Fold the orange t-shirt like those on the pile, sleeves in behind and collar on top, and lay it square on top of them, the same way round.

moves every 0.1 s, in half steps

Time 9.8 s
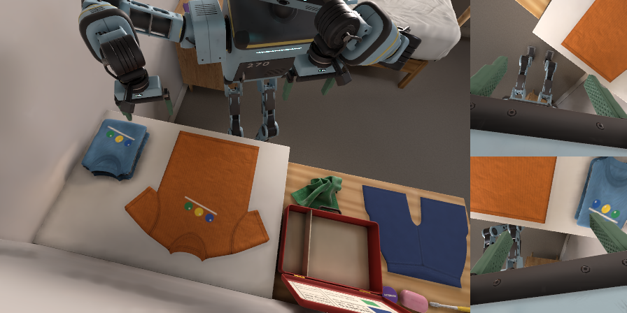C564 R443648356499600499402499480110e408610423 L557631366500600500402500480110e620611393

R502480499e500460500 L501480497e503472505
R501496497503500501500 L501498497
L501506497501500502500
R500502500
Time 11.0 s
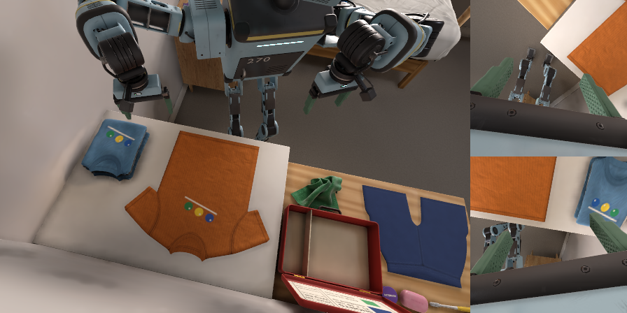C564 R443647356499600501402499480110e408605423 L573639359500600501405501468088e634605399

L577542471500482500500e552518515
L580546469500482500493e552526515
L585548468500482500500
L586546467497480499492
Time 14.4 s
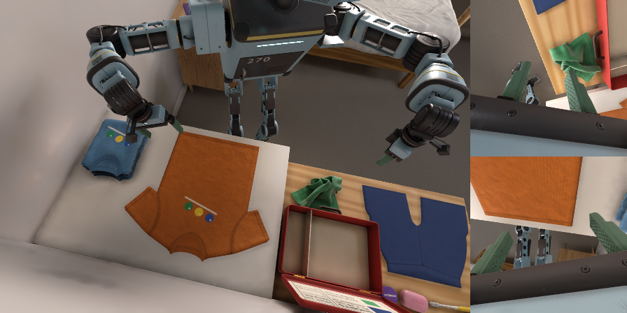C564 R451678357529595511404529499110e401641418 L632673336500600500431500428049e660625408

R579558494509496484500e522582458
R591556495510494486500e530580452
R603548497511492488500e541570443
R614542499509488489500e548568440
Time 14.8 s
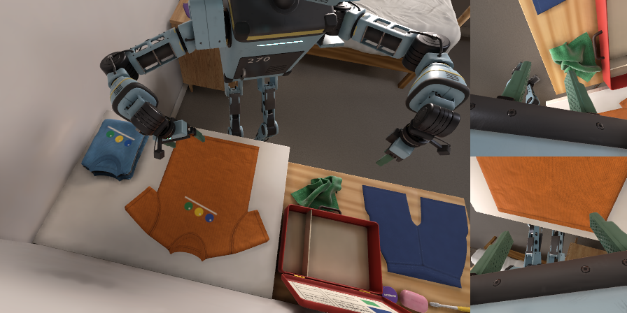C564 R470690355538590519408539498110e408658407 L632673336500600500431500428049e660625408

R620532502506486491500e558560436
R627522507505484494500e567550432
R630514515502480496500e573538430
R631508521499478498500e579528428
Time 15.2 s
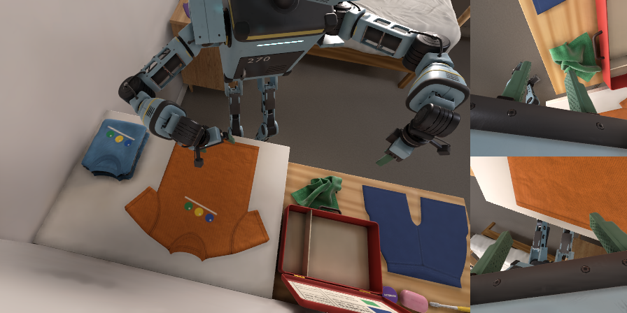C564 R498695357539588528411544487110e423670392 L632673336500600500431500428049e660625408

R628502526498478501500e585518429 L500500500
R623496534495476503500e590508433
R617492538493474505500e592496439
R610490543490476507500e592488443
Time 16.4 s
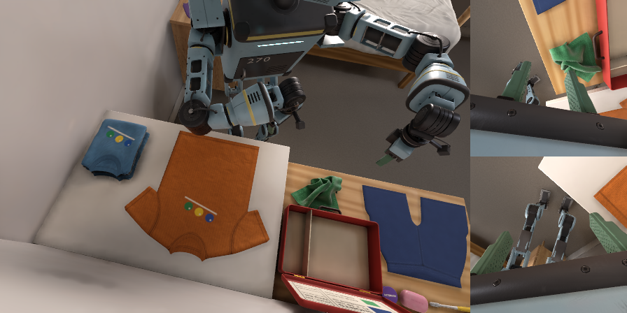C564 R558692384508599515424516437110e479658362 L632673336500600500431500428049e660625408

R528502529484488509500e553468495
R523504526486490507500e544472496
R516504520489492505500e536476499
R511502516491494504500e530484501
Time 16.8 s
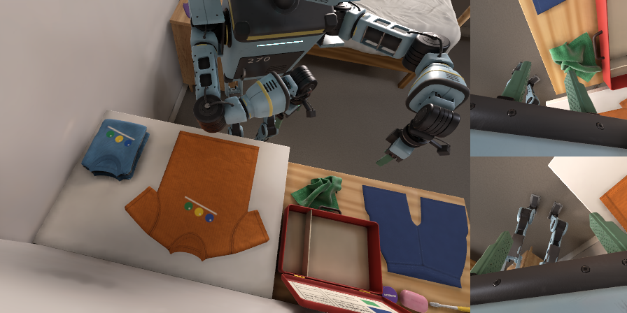C564 R563693389502600504429504430110e490652362 L632673336500600500431500428049e660625408

R508500512492494503500e523486501
R506502508494496502500e514490500
hold
hold
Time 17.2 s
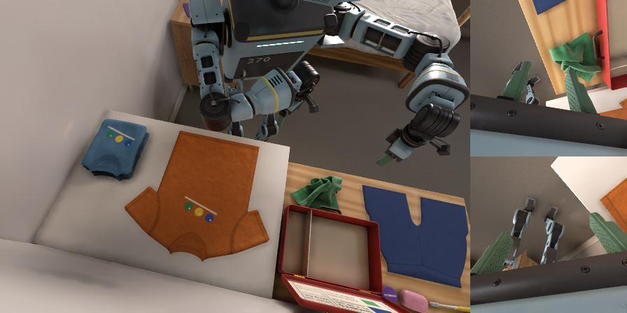C564 R564693391500600500431500427110e493650362 L632673336500600500431500428049e660625408

hold
R500500500
hold
B500500499
B502502493
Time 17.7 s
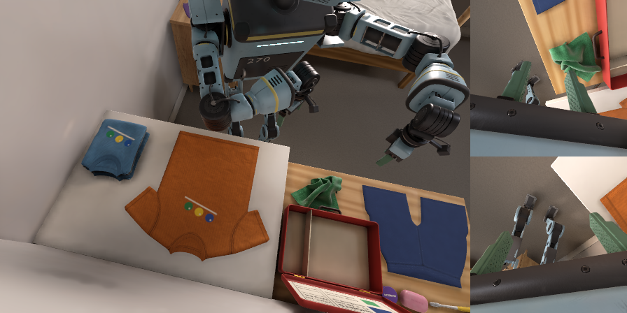C564 R564693391500600500431500428110e493650362 L632673336500600500431500428049e660625408

B505504484
B507507473
B509509464
B512511456
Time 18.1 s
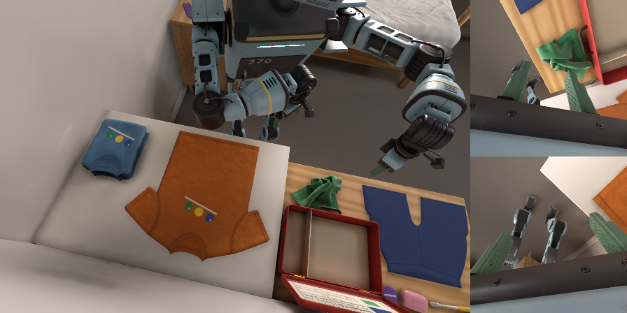C564 R560693386500600500425500434110e488650363 L623673325500600500424500435049e658625397

B515512448
B516514441
B518515435
B520516430
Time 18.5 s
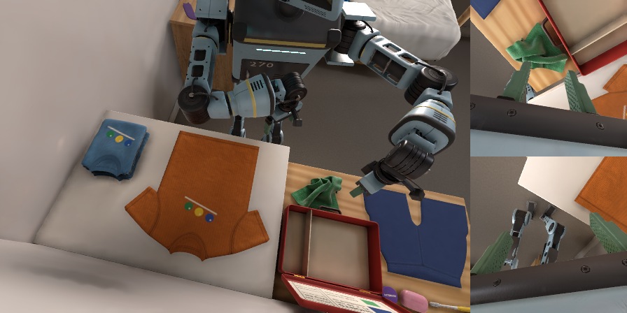C564 R552693378500600500414500449110e477650368 L602673306500600500414500450049e650625371

B521517426
B521518423
B522519421
B522519420
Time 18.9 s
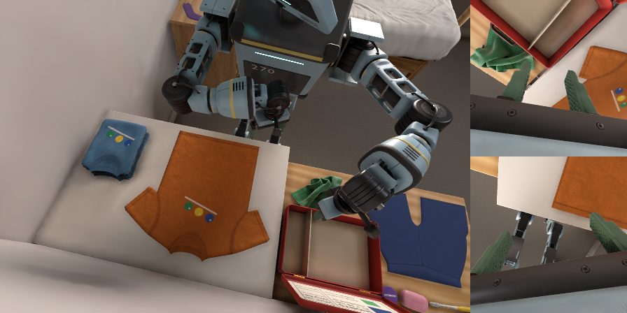C564 R539693369500600500404500471110e464650377 L571673287500600500404500472049e633625340

B522518421
B522517423
B521517426
B519516430
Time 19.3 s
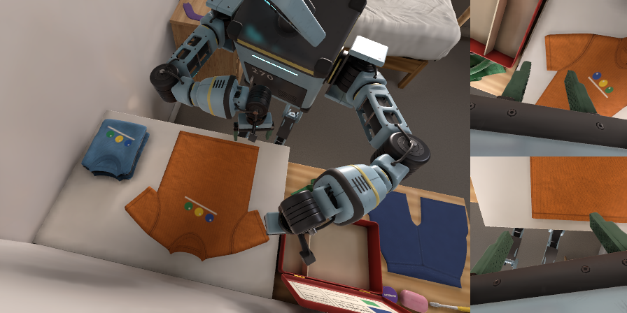C564 R524693364500600500400500495110e453650390 L536673277500600500400500495049e608625314

B518515435
B516514442
B514512449
B512511456
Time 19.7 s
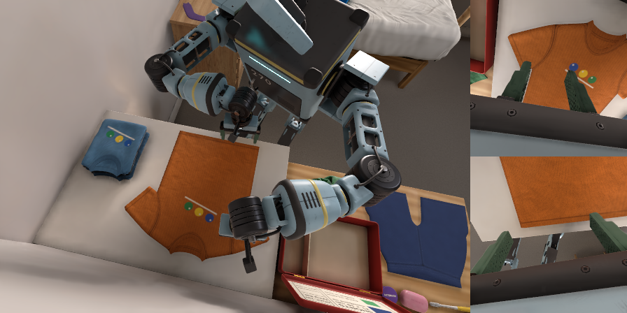C564 R512693363500600500401500512110e447650401 L509673275500600500401500512049e586625298

B510509465
B507506474
B504504484
B501502493
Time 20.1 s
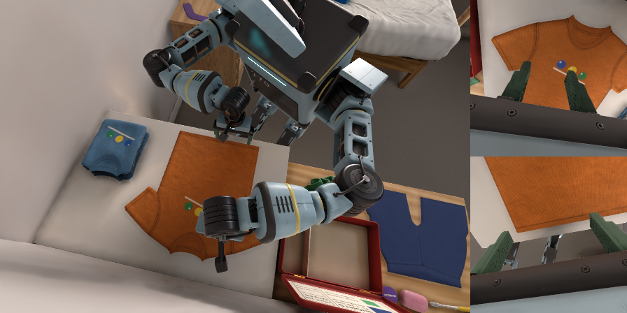C564 R508693362500600500402500519110e445650406 L498673275500600500402500519049e574625292

hold
hold
hold
hold
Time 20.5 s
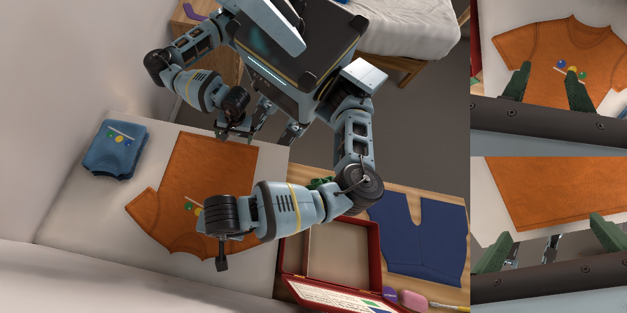C564 R508693363500600500402500519110e445650406 L499673275500600500402500519049e574625292

hold
hold
R502508503500500500496 L499514498
R503518505500500500490 L498530497
R506526505 L497542495
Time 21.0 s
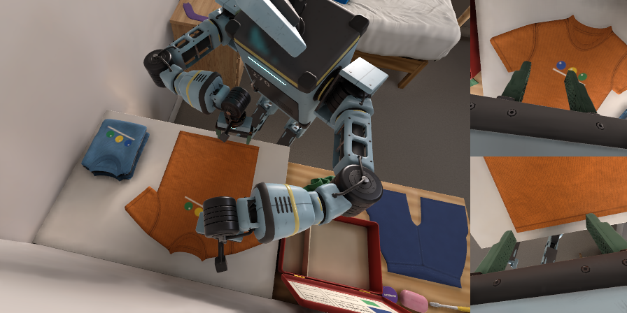C564 R509695363500600500402500519100e445651406 L499676275500600500402500519049e574627291

R506530505500502500492 L497546495
R508534509 L495552493
R508534509500500500492 L495558493
R508538509500500500500 L494562495500502500500
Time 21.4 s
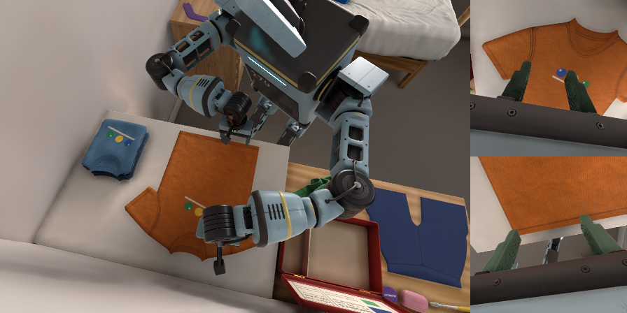C564 R510702365500600500402500519084e446655407 L498687274500600500402500519049e573633291

R508540509500500500491 L494566492e493526500
R508542512 L494568492e491526501
R511542512500502500492 L494568492e490528502
R510542510 L494566492
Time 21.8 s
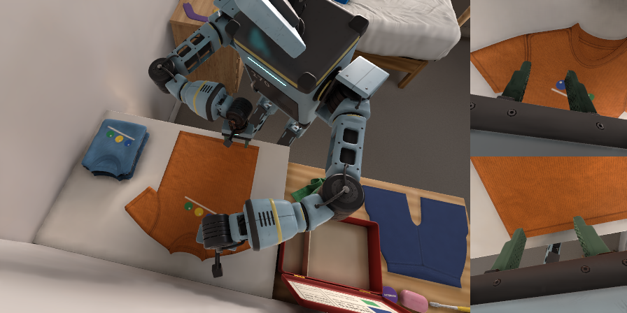C564 R512712367500600500402500520067e446661408 L496702272500600500402500520049e571639291

R510540510500500500493 L494566492
R508538509 L494562492498502501500
R508536509500502500494 L495558493
R508534509 L495554493
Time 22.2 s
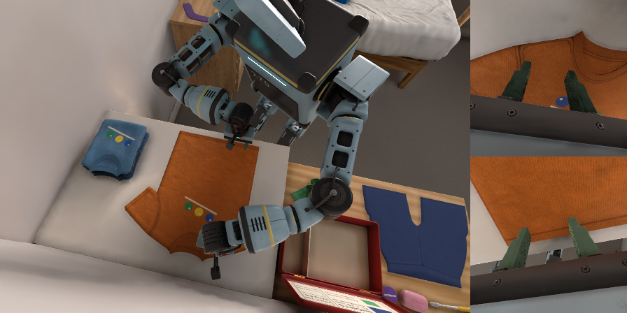C564 R514720369500600500402500520054e448666409 L495716271500600500402500521049e568646292

R506530508500500500495 L495548493
R505526507 L497540495
R503520505 L497532495
R504512502 L498520497
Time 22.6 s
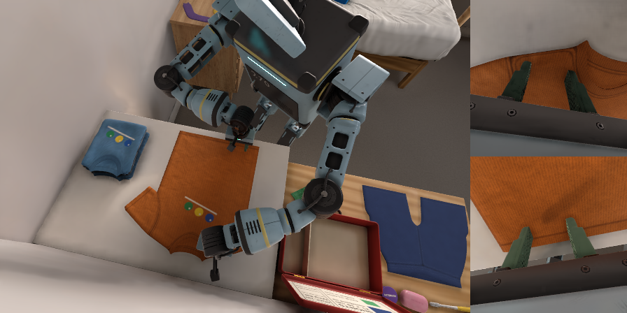C564 R516726371500600500402500520049e448669409 L494726270500600500402500521049e566651294

hold
R500500500
hold
hold
R500502500 L500502500
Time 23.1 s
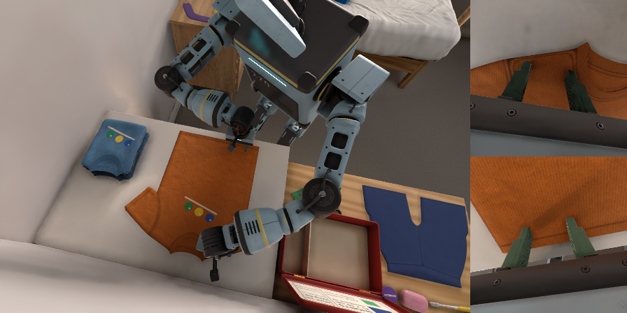C564 R516726371500600500402500520049e449670409 L494726270500600500402500521049e565652294

R500504500 L500504500
R500506500 L500508500
R500506500 L500508500
R500504500 L500506500
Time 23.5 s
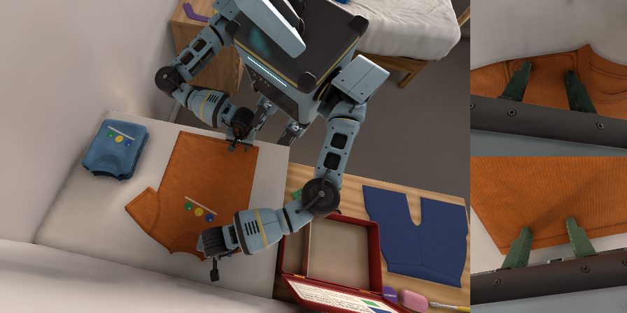C564 R516728371500600500402500520049e449670410 L494728270500600500402500521049e565653294

R500504500 L500506500
R500506500 L501508502
L500508500
hold
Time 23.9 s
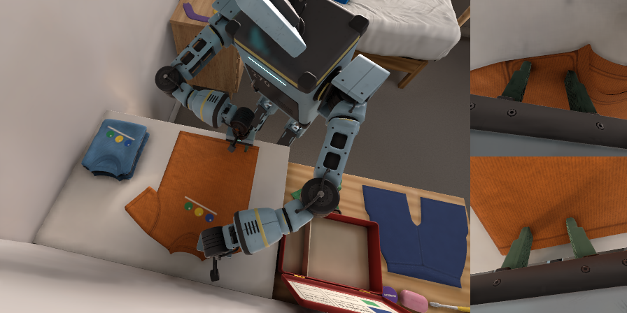C564 R516728371500600500402500520049e449670410 L494728270500600500402500521049e565653295

hold
hold
R500504500500502500496 L500508500500500500496
hold
R500506500502500499497 L503508501500500500497
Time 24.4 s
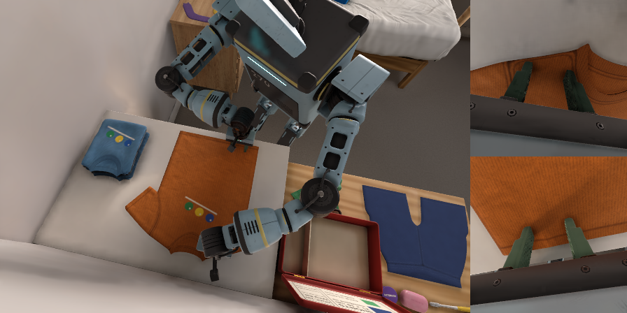C564 R516728371499600500402500521045e449670410 L494728270500600500402500521045e565653295

hold
R500504500500500500497 L502506499500500500497
hold
R500506500500500500495 L502508499502500499495
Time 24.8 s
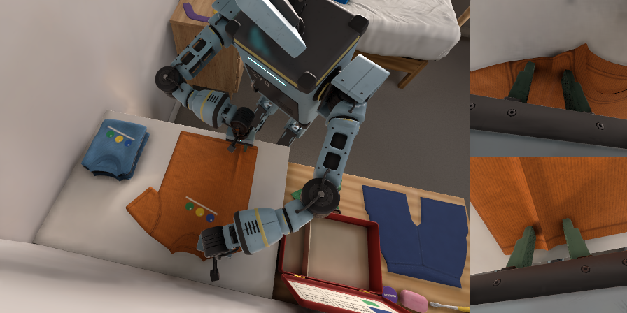C564 R516728371500600500402500521040e449670410 L494728270500600500402500521039e565653294

hold
R500504500502500499495 L500508500500500500495
hold
hold
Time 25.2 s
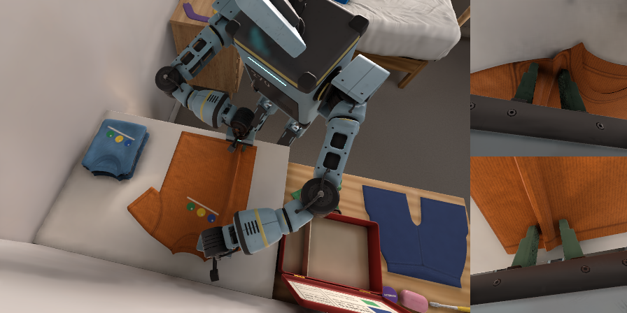C564 R516728371500600500402500521030e449670410 L494728270500600500402500521030e565653295

hold
R500506500 L503506501
hold
R500506500500500500497 L502508499
R500504500500500500496
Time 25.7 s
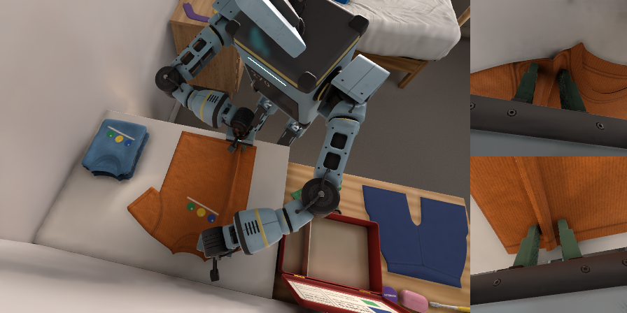C564 R516728371500600500402500521027e449670410 L494728270499600500402499521030e565653294

hold
R500506500500500500503
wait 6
R498504501
hold
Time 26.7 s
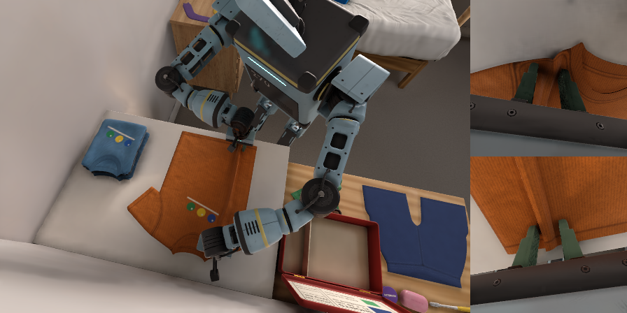C564 R516728371500600500402500521030e449670410 L494728270499600500402499521030e565653294

R500506500
hold
hold
hold
hold
hold
hold
hold
hold
hold
hold
hold
L502510499
hold
L502508499
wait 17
R500504500500498500496 L502508499499500498495
hold
R500506500502500499497
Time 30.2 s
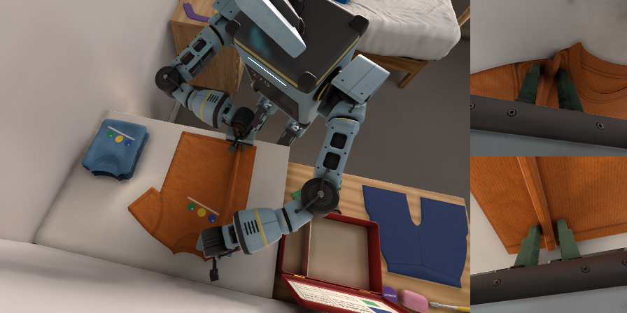C564 R516728371500600500402500521023e449670410 L494728270500600500402500521025e565653295

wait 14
L502510499
hold
L503508501
hold
hold
hold
hold
hold
hold
hold
hold
hold
hold
hold
L502510499
hold
L503508501
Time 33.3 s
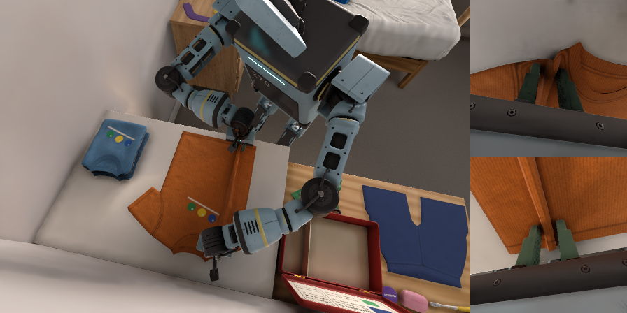C564 R516728371500600500402500521023e449670410 L494728270500600500402500521025e565653295

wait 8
L502510499
hold
L502508499
hold
hold
hold
hold
hold
R500504500500500500497 L502508499500500500495
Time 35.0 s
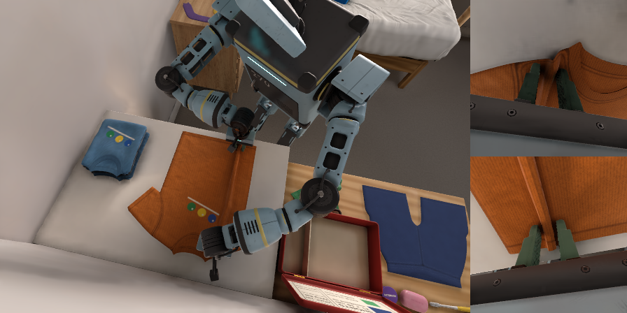C564 R516728371500600500402500521023e449670410 L494728270500600500402500521025e565653295

hold
R499506498500500500497 L503508501500500500497
hold
R498506501500500500497 L502508499502498499497
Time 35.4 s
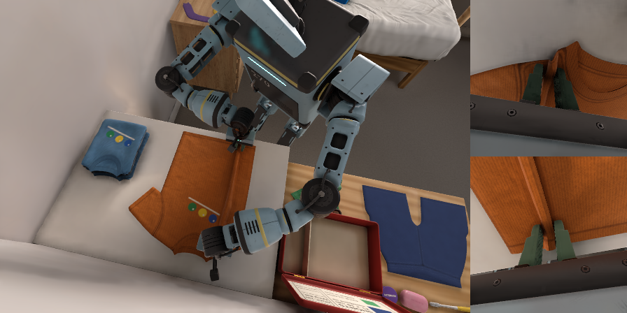C564 R516728371500600500402500521018e449670410 L494728270499600500402499521017e565653294

hold
R500506500500500500495 L502510499499500498495
hold
R500506500502500499497 L503508501500500500497
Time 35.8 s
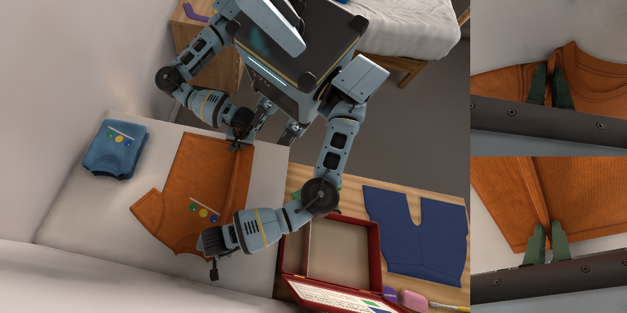C564 R516728371500600499402500521011e449671410 L494728270500600500402500521010e565653295

hold
R500506500500500500497
hold
R498506501
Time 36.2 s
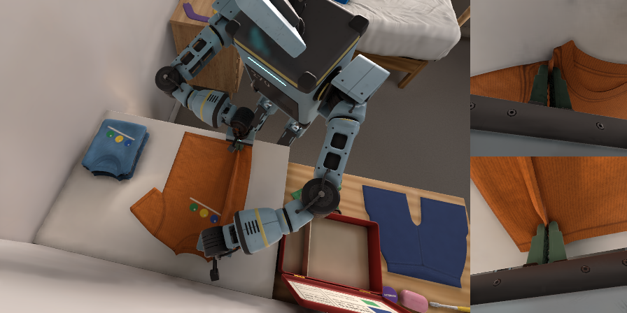C564 R516728371500600499402500521004e449671410 L494728270499600500402499521005e565653294

hold
hold
R498504501502500499490
hold
R500506500
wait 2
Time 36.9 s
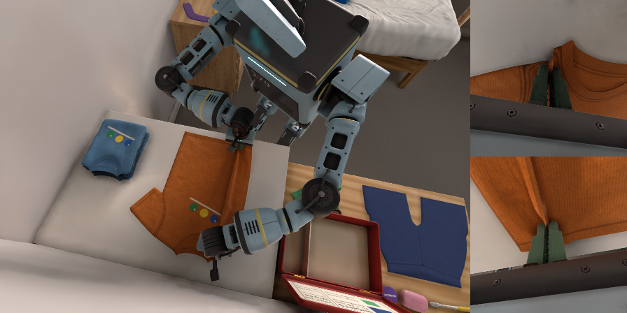C564 R516728371500600500402500521004e449671410 L494728270499600500402499521005e565653294

hold
hold
L502510499
hold
L503508501
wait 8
R500504500
hold
R500506500
hold
hold
hold
L502510499
hold
L503508501
hold
R500504500
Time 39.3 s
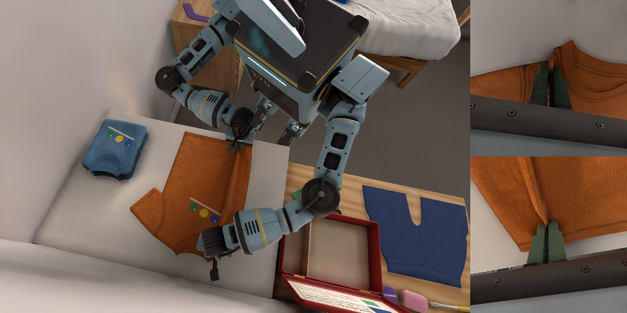C564 R516728371500600500402500521004e449671410 L494728270499600500402499521005e565653294

hold
hold
R500506500
hold
hold
hold
hold
L502510499
hold
R500504500 L503508501
hold
R500506500
hold
hold
hold
hold
hold
hold
R500504500
hold
R500506500
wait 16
R497502499501500502500 L502504499
R497500499 L500498500501502497500
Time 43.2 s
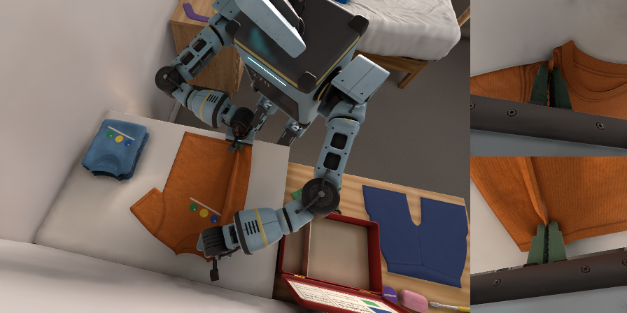C564 R516728371500600500402500521003e449671410 L494728270500600500402500521005e565653294

R497496499499502503500 L497490499502502499500
R496490501497502502500 L494484502499500503495
R494488502497500502500 L492480503498500504500
R494488502498500504500 L490476502498502504500
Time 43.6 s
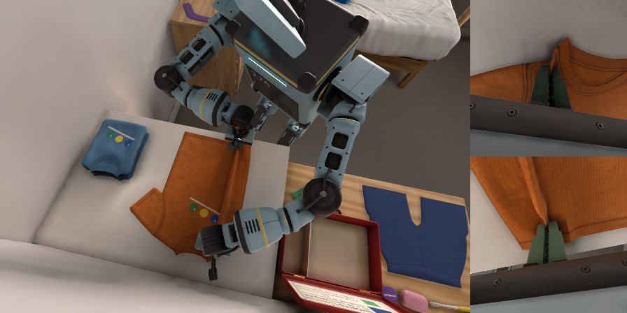C564 R514726371498600499402498522003e448669410 L493724270498600499402498522004e565652294

R494486502498502504500 L487474502498502504500
R492484503498502504500 L485474503499502506500
R489482505499502506500 L483472507499502506500
R488480504499502506500 L480470506497502507500
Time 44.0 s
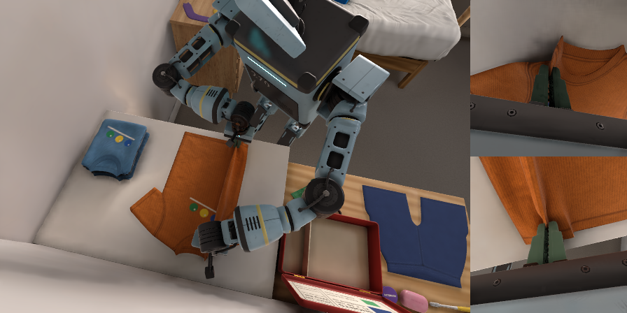C564 R513722372494600497403495523003e447667410 L489718271494600498403495523004e566649294

R488480504499502506500 L480468506498502508500
R487480506498502508500 L477466506498502508500
R487478506498504508500 L476464507498504508500
R485478506498504508500 L474464511500504510500e497480499
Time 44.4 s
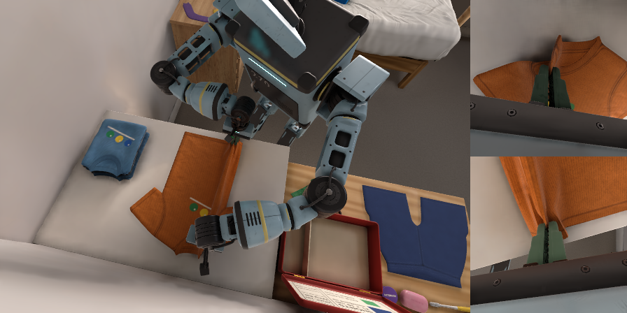C564 R510717373489599496404490526003e446664409 L484710273488599497404489526004e565647293

R483478507498504508500 L471464511498504511500
R483478507498504508500e492462496 L471462511498504511500
R483476507498504508500e492446491 L471464511498504511500
R480476506500504510500e493454493 L469462512499504513500
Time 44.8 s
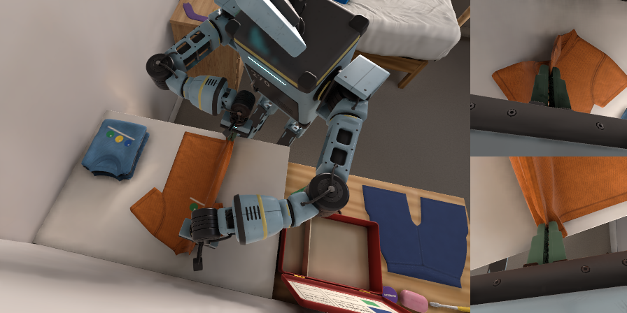C564 R506712374482598495405484529003e445656408 L478702275479598496406481529004e565642294

R481478508500504510500e493470497 L470464513501506512500
R481478508498504508500e496466498 L469462512500506510500
R481478508498506508500e496460498 L469464512498504511500
R481478508500506510500e498460497 L470464513499504513500
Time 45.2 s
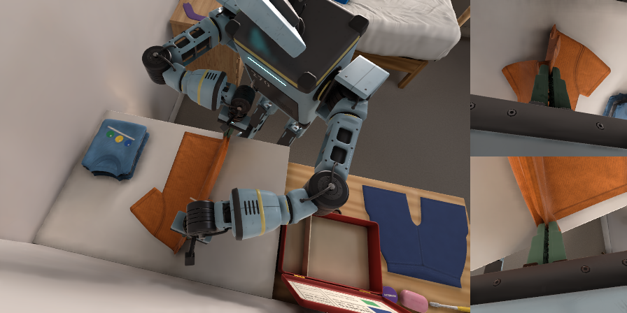C564 R501707376475597495408478532003e444648408 L471694278471596497409474532003e563640294

R484480509500504510500e496462498 L472466512501506512500
R486480507498504508500e499462498 L472470512500506510500
R485482506500504507500e502462499 L472472512500504510500
R485484506500504507500e500464500 L474470511500504510500
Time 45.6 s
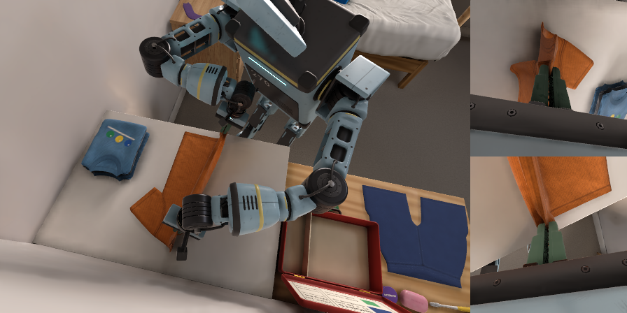C564 R498702377469595495410473535003e443640408 L465687281464593498413467535003e561638295

R486486507500504507500e500466500 L478474510498504508500
R487486506500504507500e500468500 L480478509500504507500
R489486505499504506500e503468501 L481478508500504507500
R491488504501504504500e503470501 L484484509500502507500
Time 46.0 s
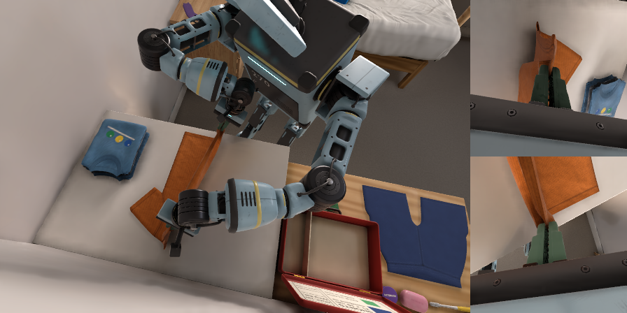C564 R495699379465593495413469538003e444632408 L460682283459591499416462538003e560637296

R491492504501502504500e503480501 L486486507499502506500
R492494503499502503500 L489488505501502504500
R497496502 L494494502
hold
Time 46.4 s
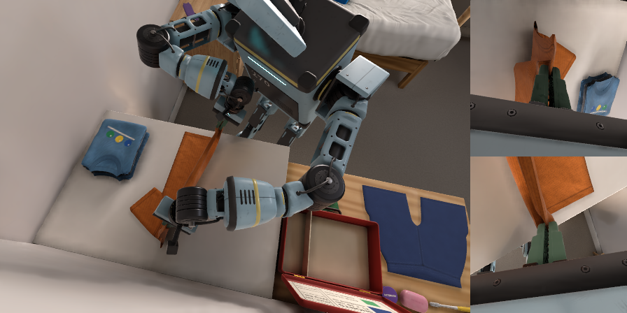C564 R494698379463593495414468539003e443630408 L458680284456590500417460538003e559636296

R500500500501500502500
hold
hold
L500500500
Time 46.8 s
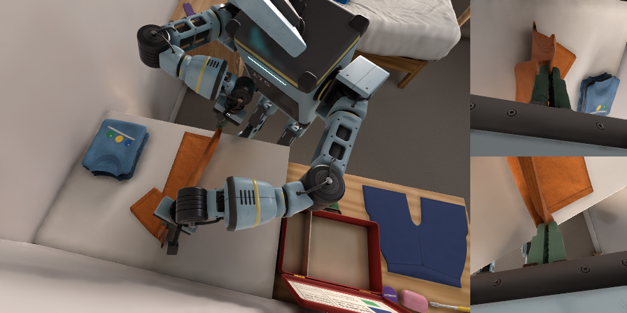C564 R494698379463593496414467538003e444630408 L459680284456590500417460538003e559636296

hold
hold
hold
hold
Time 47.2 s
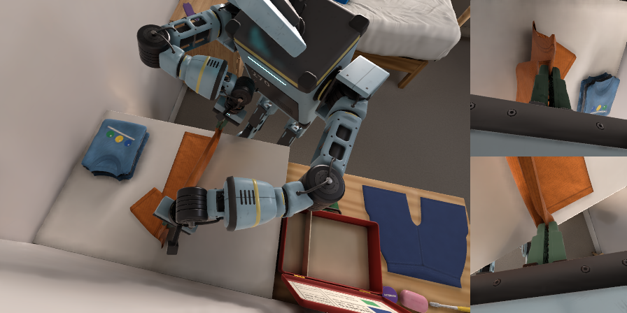C564 R494698379463593496414467538003e444630408 L459680284456590500417460538003e559636296

hold
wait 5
Re494522502
Re492540503
Re492544503
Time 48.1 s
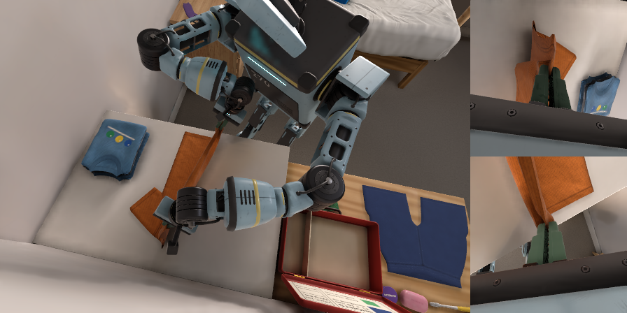C564 R494698379463593496414467538003e443634408 L459680284456590500417460538003e559636296

R501502497 L502502499
R502506496503500501500e504502495 L503510498
R504506495e509486492 L505510494501500502500
R505508497501500502500e510482490 L505514494
